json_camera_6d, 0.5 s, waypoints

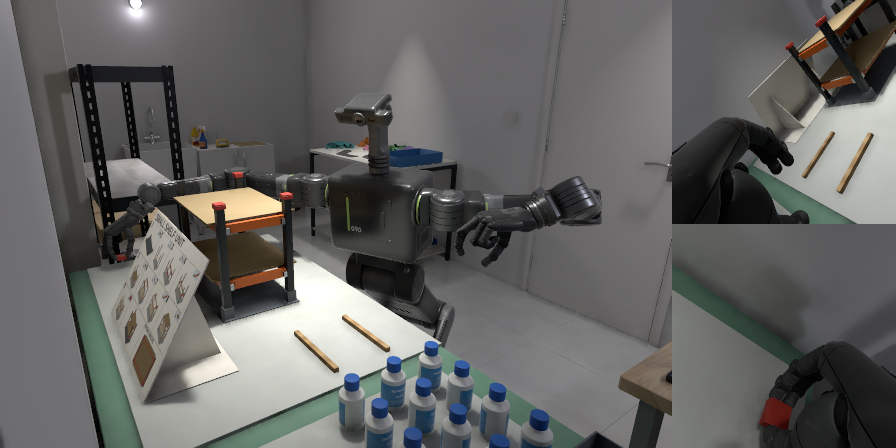R -709 102 1488, -3 97 23, -85 9 -52, 21, tips 15 26 124, 24 62 126, 6 63 125, -10 41 57, -22 42 52. L 295 66 969, -43 85 30, 90 43 6, 44, tips 15 -17 124, 24 -76 126, 7 -76 125, -10 -40 66, -21 -39 59. Base. Camera 598, 0 -95 -30
{"right": {"position": [-0.709, 0.102, 1.488], "rotation": [0.524, 0.213, -0.825, -0.851, 0.094, -0.516], "gripper": 0.021, "thumb": [0.015, 0.026, 0.124], "index": [0.024, 0.062, 0.126], "middle": [0.006, 0.063, 0.125], "ring": [-0.010, 0.041, 0.057], "little": [-0.022, 0.042, 0.052]}, "left": {"position": [0.295, 0.066, 0.969], "rotation": [0.073, -0.293, 0.953, 0.900, 0.432, 0.064], "gripper": 0.044, "thumb": [0.015, -0.017, 0.124], "index": [0.024, -0.076, 0.126], "middle": [0.007, -0.076, 0.125], "ring": [-0.010, -0.040, 0.066], "little": [-0.021, -0.039, 0.059]}, "base": [0.000, 0.000, 0.000]}

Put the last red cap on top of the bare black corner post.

{"right": {"position": [-0.666, 0.028, 1.490], "rotation": [0.562, -0.025, -0.827, -0.800, -0.271, -0.535], "gripper": 0.006, "thumb": [0.016, 0.038, 0.122], "index": [0.023, 0.055, 0.124], "middle": [0.006, 0.059, 0.123], "ring": [-0.011, 0.044, 0.055], "little": [-0.022, 0.042, 0.051]}, "left": {"position": [0.295, 0.065, 0.970], "rotation": [0.073, -0.293, 0.953, 0.899, 0.432, 0.064], "gripper": 0.045, "thumb": [0.015, -0.017, 0.124], "index": [0.024, -0.076, 0.125], "middle": [0.007, -0.076, 0.125], "ring": [-0.010, -0.040, 0.066], "little": [-0.021, -0.039, 0.059]}, "base": [0.000, 0.000, 0.000]}
